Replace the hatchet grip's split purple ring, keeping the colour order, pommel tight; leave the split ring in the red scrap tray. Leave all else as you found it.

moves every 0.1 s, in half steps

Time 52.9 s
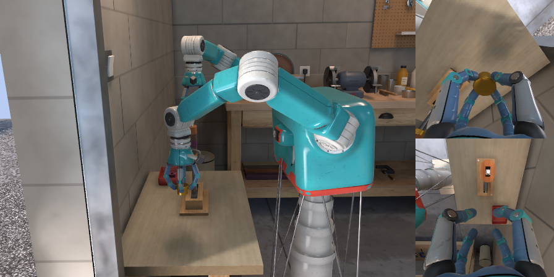C515 R489559583499600500428499569043t500472623i528500623m500529623r472500623e516521644 L480604512500600500497500400033t500524622i524500623m500477622r477500622e531521471

R510492626e521504616 L503376508i478501489r520501490
R512492623e529508608 L503378514
R511492609500500498500e531510591 L504382524i478501489r520501490
R507492594e532510575 L505382534i478501489r520501490
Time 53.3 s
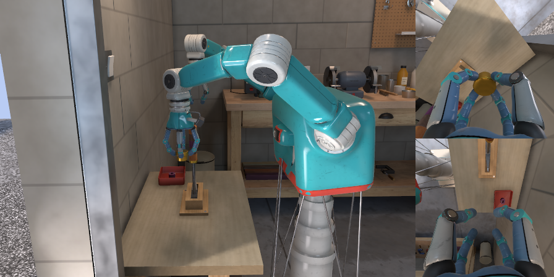C515 R490558608500600500428500569043t500472623i529500623m500529623r472500623e522523668 L481578516501600500497500400033t500524622i524500623m500477622r477500622e537512473

R505494568e525506552 L509388547500498502500i478501489r520501490
R504494546 L512396561i478501489r520501490
R504496522 L514412577i478501489r520501490
L515428591i478501489r520501490
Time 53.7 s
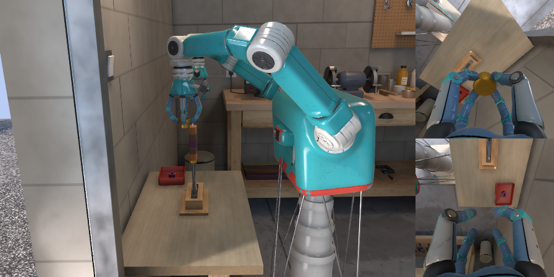C515 R491557617500600500428500569043t500472623i529500623m500529623r472500623e526524676 L483557531500600500498500400033t500524622i524500623m500477622r477500622e539505483

L516446603i478501489r520501490
L519462607i478501489r520501490
L518480597i478501490r520501491
L514490583i478501490r520501491
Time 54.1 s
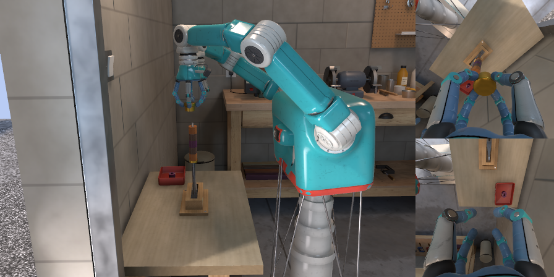C515 R490557617500600500428500569043t500472623i529500623m500529623r472500623e526524676 L486551552500600499498499400033t500524622i524500623m500477622r477500622e538503500

L510496561i478501489r520501490
L508498541i478501489r520501490
L506498518i478501489r520501490
L502496504i478502489r520502490
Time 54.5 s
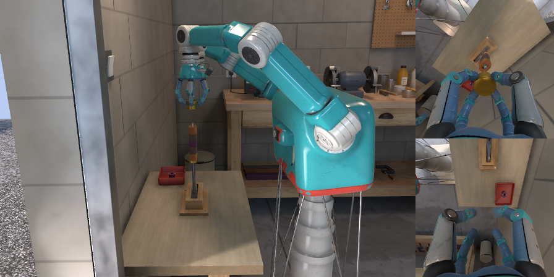C515 R490557617500600500428500569043t500472623i529500623m500529623r472500623e526524676 L487551560500600500498500400033t500524622i524500623m500477622r477500622e537504508

Li478502489r520502490
Li478502489r520502490
Li478502489r520502490
Li478502489r520502490
Li478502489r520502490
Li478502489r520502490
L504496500i478502489r520502490
Li478502489r520502490
L502496500i478502489r520502490
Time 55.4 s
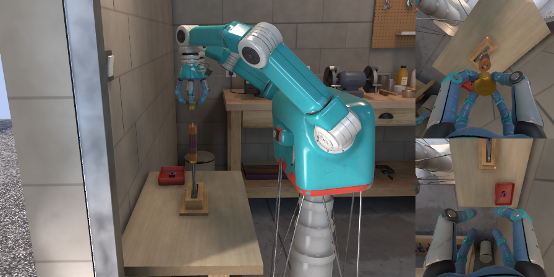C515 R490557617500600500428500569043t500472623i529500623m500529623r472500623e526524676 L487551560500600500498500400033t500524622i524500623m500477622r477500622e537504508

Li478502489r520502490
L502502500500486500500t500485493i477502488m499520490r521502489
L502510500500464500500i477502488r522502489
L504518498500450500500i477502488r522502489
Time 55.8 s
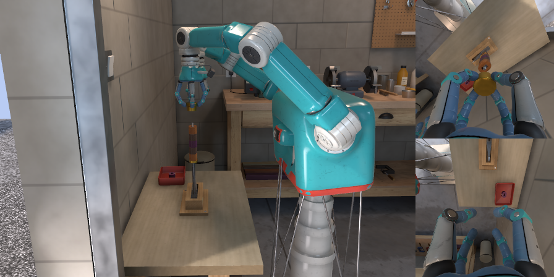C515 R490557617500600500428500569043t500472623i529500623m500529623r472500623e526524676 L487553560500600500516500401033t500524622i524500622m500477622r477500622e537504508

L504522498500446500500i477502488r522502489
L502522498500454500500i477502488r522502489e509494505
L502522500500470500500i477502488m499520490r522502489
L502522502500484500500i477502488m499520490r522502489
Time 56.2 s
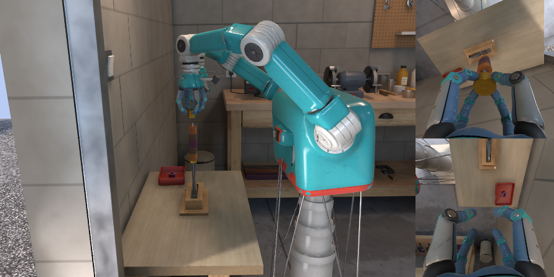C515 R490557617500600500428500569043t500472623i529500623m500529623r472500623e526524676 L487559560500600500544500410033t500524622i524500622m500477622r477500622e538503508

L502518500i477502488m499520490r522502489
L502516500i477502488m499520490r522502489
L502512500i477502488m499520490r522502489
L504510500i477502488m499520490r521502489
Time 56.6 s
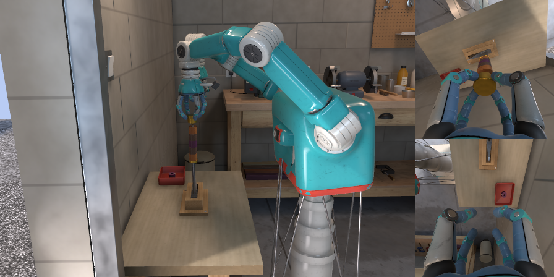C515 R490557617500600500428500569043t500472623i529500623m500529623r472500623e526524676 L487563560500600500545500411033t500524622i524500622m500477622r477500622e538504508

L504506500i477502488m499520490r521502489
L502506500i477502488m499520490r522502489
L502506500i477502489r521502490
L502502500i477502489r521502490
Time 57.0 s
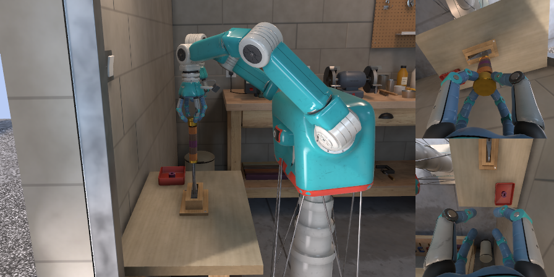C515 R490557617500600500428500569043t500472623i529500623m500529623r472500623e526524676 L487565560500600500545500411033t500524622i524500622m500477622r477500622e537504508

Li477502488r521502489
Li477502488m499520490r521502489
Li477502488m499520490r521502489
Li477502488m499520490r521502490
L502500500500526500500i477502488m499520490r521502490
L502500500500574500500i477502488m499520490r521502490
L502500500500606500500i477502489m499520491r521502490
